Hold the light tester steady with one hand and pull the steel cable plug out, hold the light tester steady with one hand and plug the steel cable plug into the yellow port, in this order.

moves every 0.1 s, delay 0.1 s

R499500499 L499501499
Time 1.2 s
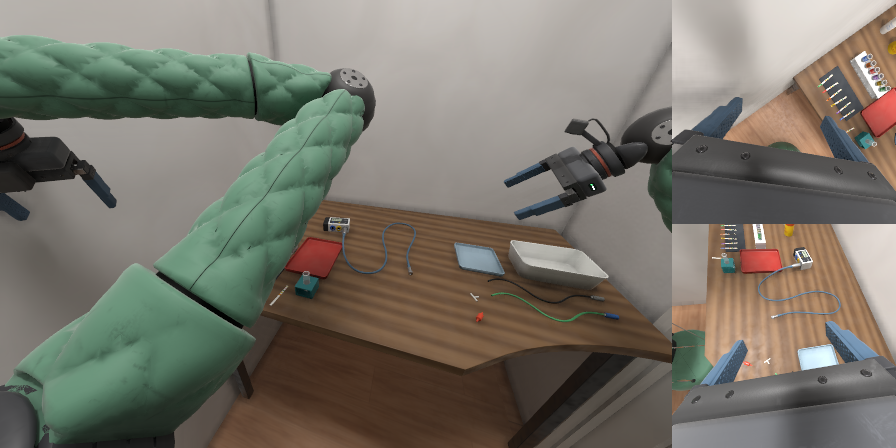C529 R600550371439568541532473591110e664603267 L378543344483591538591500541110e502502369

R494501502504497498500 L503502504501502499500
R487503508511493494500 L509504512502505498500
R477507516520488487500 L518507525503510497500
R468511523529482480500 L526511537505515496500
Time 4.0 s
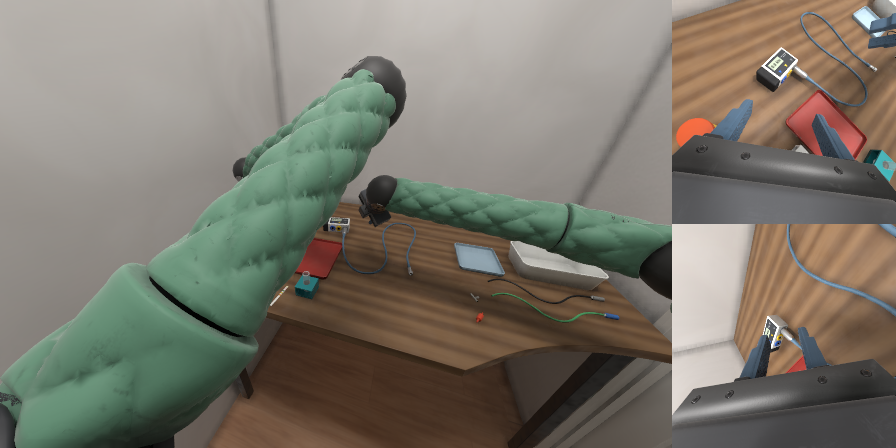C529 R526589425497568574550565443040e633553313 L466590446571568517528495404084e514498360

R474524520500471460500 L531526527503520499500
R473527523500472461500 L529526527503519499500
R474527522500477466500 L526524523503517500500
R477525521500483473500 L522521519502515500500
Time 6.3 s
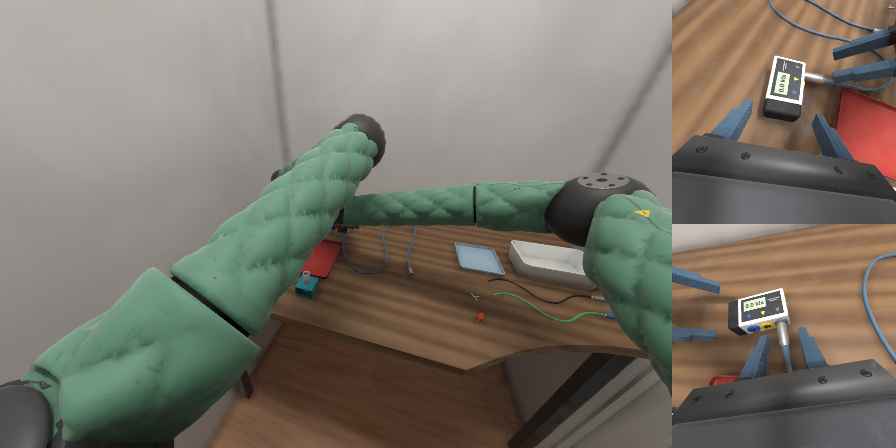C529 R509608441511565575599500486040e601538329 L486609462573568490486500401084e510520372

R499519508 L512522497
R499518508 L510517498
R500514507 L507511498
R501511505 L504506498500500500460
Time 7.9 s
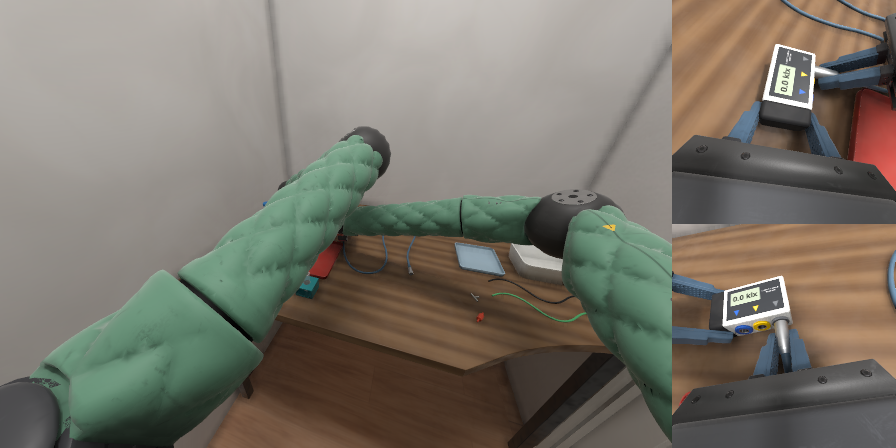C529 R509620447510565575599500487017e597545331 L492619461573567490487500401060e513525372

hold
R499499499
hold
hold
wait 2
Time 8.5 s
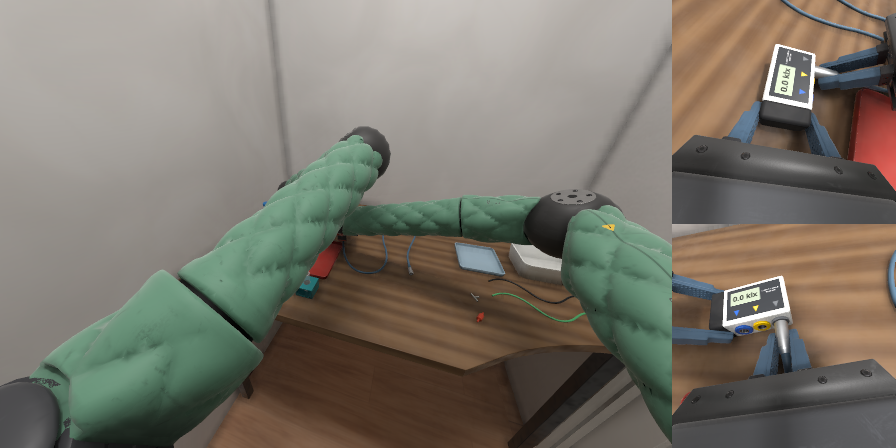C529 R508620447510565575599500487017e597545331 L492619461573567490487500401060e513525372

hold
hold
R500500497 L501500500500499500500
R500500495 L501500501500497500500
R499500493 L501500502500496500500
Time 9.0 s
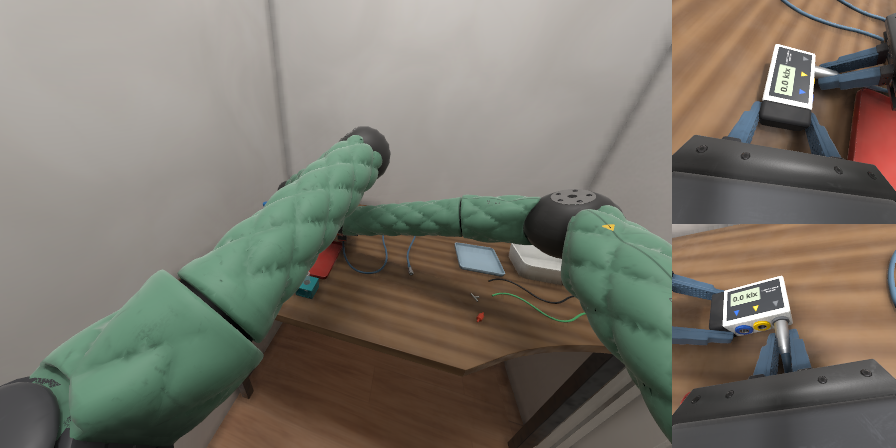C529 R508620447510565575599500487017e597545331 L492619461573567490487500401060e513525372

R499499490 L501500502500495500500
R499499487
R499499485 L501500501501498501500
R498500483 L501500499501500501500
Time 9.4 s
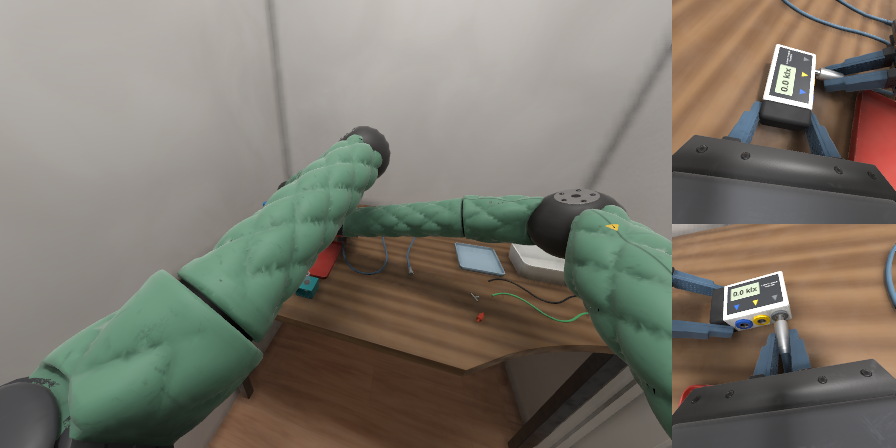C529 R508620445510565575599500487017e598544330 L492619462574567491489500401060e513525372

R498499484 L501500497500502501500
R496499486
R494500490 L500500497
R488501495
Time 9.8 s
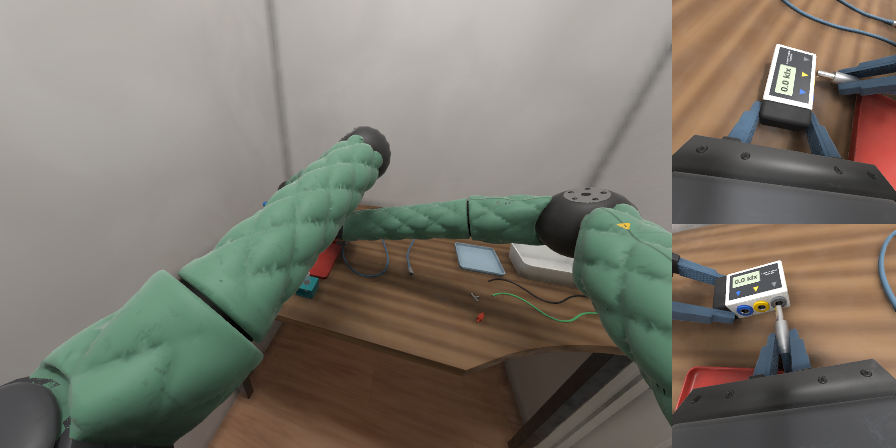C529 R507619438510565575599500487017e600543329 L492619462573567491488500401060e513525372

R486500501
R487499504
R492499504
hold
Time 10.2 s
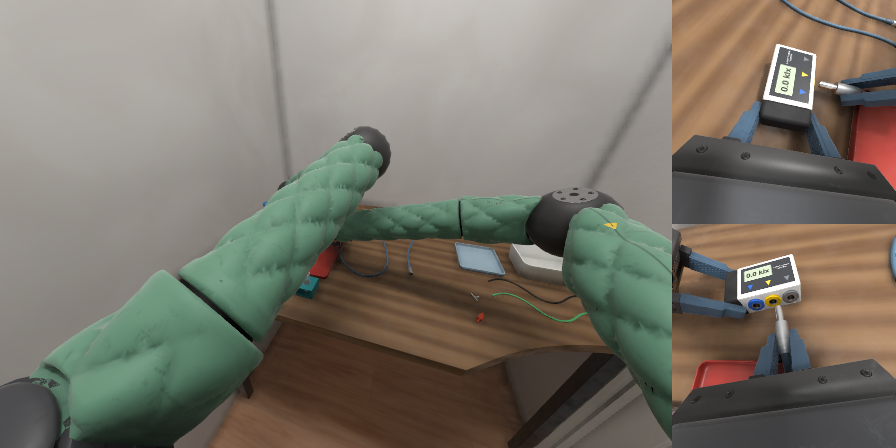C529 R502620438510565575599500488017e596544331 L492619461573567491488500401060e513525372

R499500500
hold
hold
hold
R501499501
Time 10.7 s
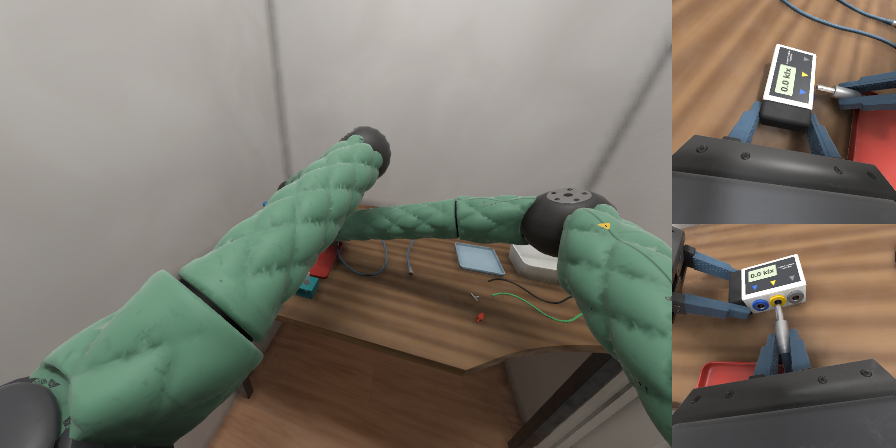C529 R501620439510565575599500488017e595544331 L492619461573567491488500401060e513525372

R501499502500501500500
R501499504
R501500506 Le496501503
R502500509 L500500499500501500500
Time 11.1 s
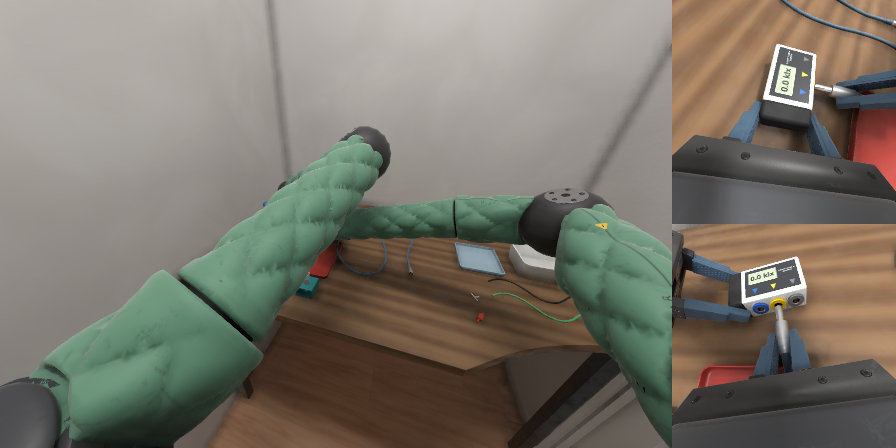C529 R501619440510565575599500487017e594545332 L492619461573567491488500401060e513525372

R502499510 L500500498
R502499512 L500500497500502500500
R502499512 L500500496500503500500
R502500512 L500500496500504500500
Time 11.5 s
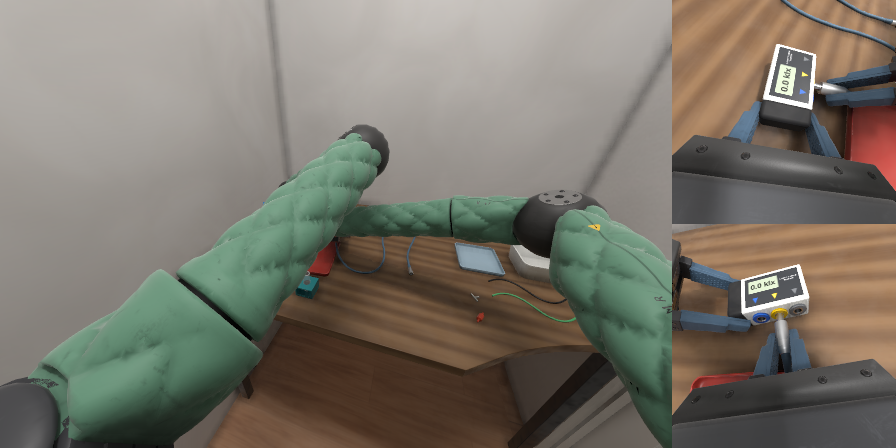C529 R502620445510566575599500487017e593546332 L492619461573567490487500401060e512524372

R503500511 L501500494
R503499509 L501500493500505500500
hold
R501499502 L501500496500503500500
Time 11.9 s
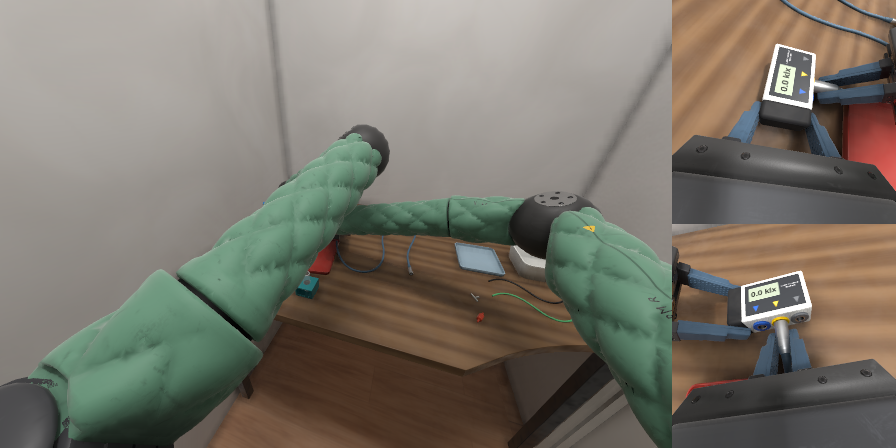C529 R502620447510566575599500487017e592546333 L491619461573567490486500401060e513524372

R501499500 L501500498500501500500
R501499499 L501500499500500500500
R500499498 L501500499500499500500
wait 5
R500499499501500500521 L500500499500499500522
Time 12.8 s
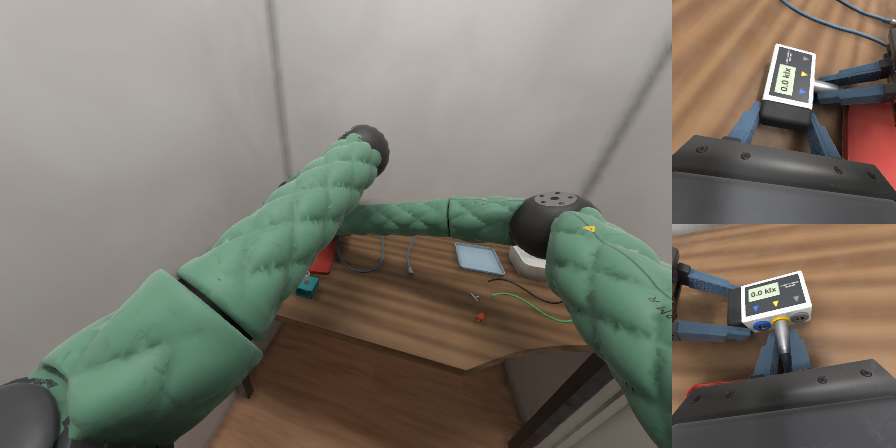C529 R502620447510566575599500487017e592546332 L492619461573567490487500401060e512525372

hold
hold
L501499499
R501499498 L500498499
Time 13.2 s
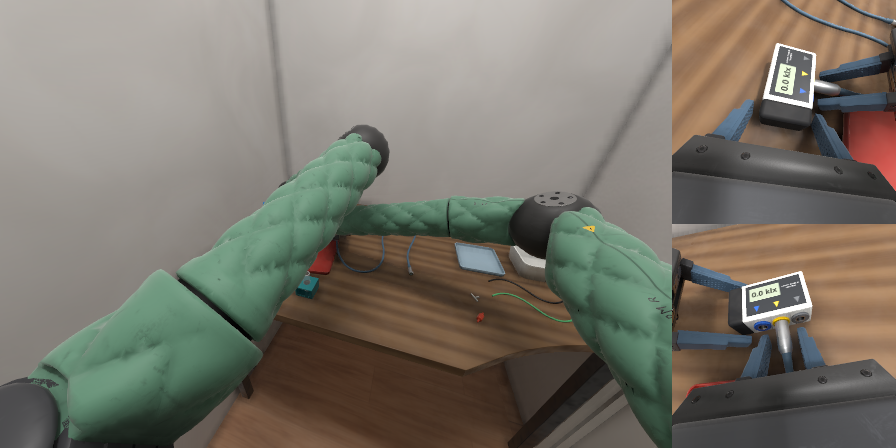C529 R502619447510565575599500487038e592546333 L492619461574567490487500401082e512525372

R500492494 L496492499
R499482490e503489498 L491484500
R498468482e508479495 L483471501
R497460475e511474493 L477462501
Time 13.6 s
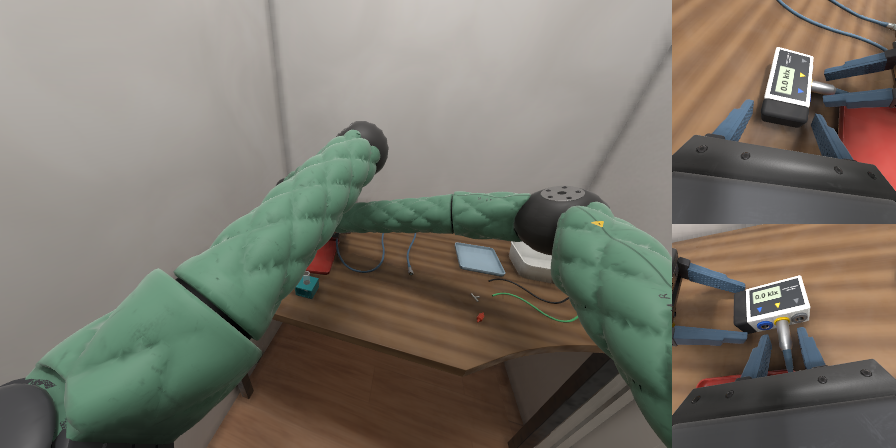C529 R502615445510565575599500487038e593544332 L489615462573567491487500401082e512523372

R497456471e513471491 L475458502
R497459471e511472491 L477461502
R498469478 L482470502
R499480485 L488481500
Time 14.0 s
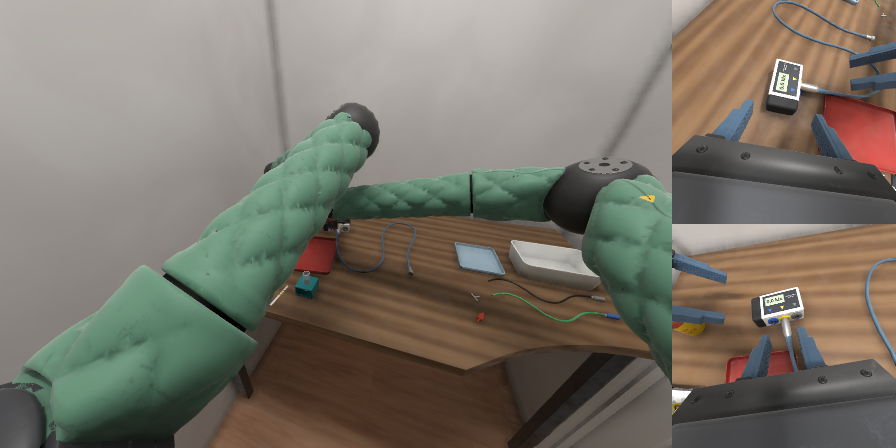C529 R500598434510565576599500487038e597532329 L479599463573567491488500401082e506515372

R500491492499500500500 L495490499
hold
hold
hold
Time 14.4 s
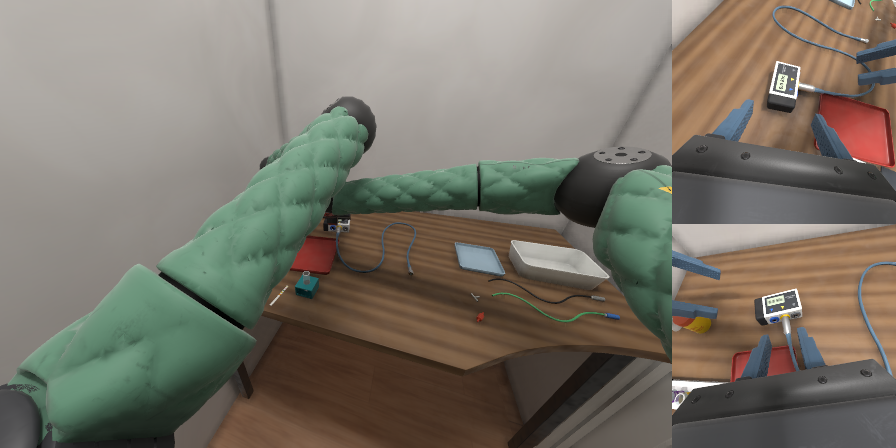C529 R500594431510565575599499487038e599528327 L477595463573567491488500401082e505512372

hold
hold
hold
hold
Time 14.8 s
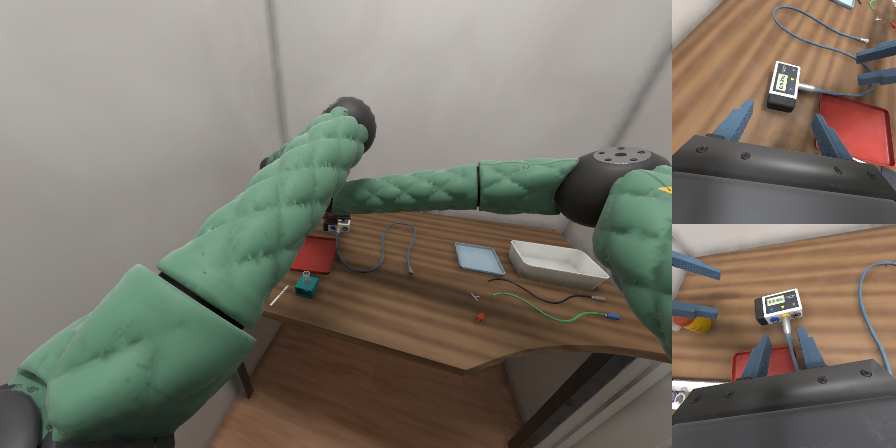C529 R500594431510565575599500487038e599528327 L477596463574567491488500401082e505512372

hold
hold
hold
hold
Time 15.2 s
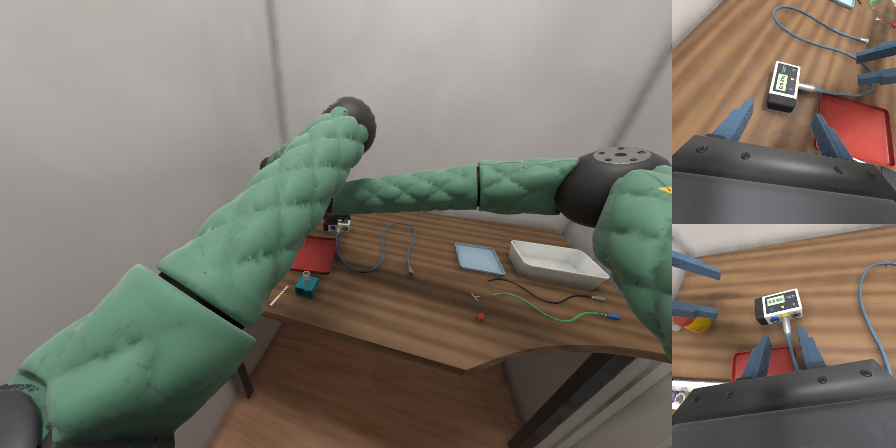C529 R500594431510565575599500487038e599528327 L477596463574567491488500401082e505512372

done
